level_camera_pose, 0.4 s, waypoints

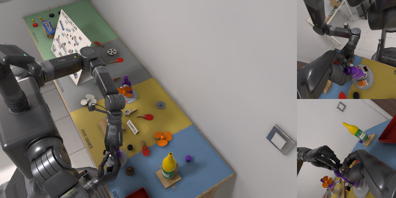R -170 1065 540, 13 -15 98, 99 0 -13, 16, tips 15 32 124, 24 62 125, 6 64 125, -10 43 56, -22 42 51. L -163 1035 578, 1 100 1, 9 -1 100, 22, tips 15 -22 125, 23 -58 123, 6 -59 122, -10 -43 56, -22 -42 51. Base. Camera 1168, 0 77 64, 100 0 0
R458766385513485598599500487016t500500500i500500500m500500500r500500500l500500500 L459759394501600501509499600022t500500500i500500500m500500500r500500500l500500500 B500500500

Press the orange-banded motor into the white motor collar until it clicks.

R458766384512484598599500488001t502520493i498490497m499489496 L459761396500600500509500600006t502473492i500504499m500503499
